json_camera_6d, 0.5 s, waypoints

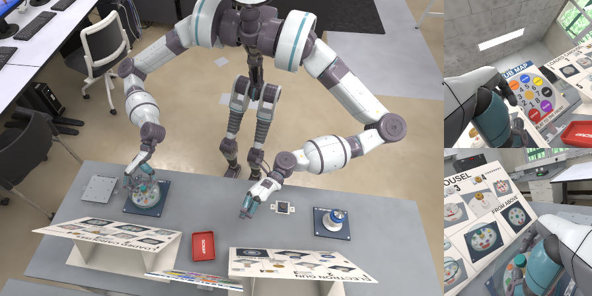R -335 182 1150, 30 94 14, -93 32 -17, 21, tips 24 29 133, 26 85 135, 8 56 85. L 82 250 965, -42 89 16, 39 2 92, 14, tips 24 -34 133, 26 -83 136, 9 -54 93. Camera 1104, -2 -59 -81
{"right": {"position": [-0.335, 0.182, 1.150], "rotation": [0.200, 0.077, -0.977, -0.933, 0.318, -0.166], "gripper": 0.021, "thumb": [0.024, 0.029, 0.133], "index": [0.026, 0.085, 0.135], "middle": [0.008, 0.056, 0.085]}, "left": {"position": [0.082, 0.250, 0.965], "rotation": [-0.819, -0.452, 0.353, 0.386, 0.022, 0.922], "gripper": 0.014, "thumb": [0.024, -0.034, 0.133], "index": [0.026, -0.083, 0.136], "middle": [0.009, -0.054, 0.093]}}

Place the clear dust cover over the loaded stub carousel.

{"right": {"position": [-0.346, 0.136, 1.121], "rotation": [0.200, 0.076, -0.977, -0.933, 0.318, -0.166], "gripper": 0.026, "thumb": [0.024, 0.025, 0.133], "index": [0.025, 0.090, 0.135], "middle": [0.008, 0.054, 0.093]}, "left": {"position": [0.082, 0.250, 0.964], "rotation": [-0.821, -0.453, 0.347, 0.382, 0.016, 0.924], "gripper": 0.015, "thumb": [0.024, -0.033, 0.133], "index": [0.025, -0.083, 0.135], "middle": [0.009, -0.054, 0.093]}}
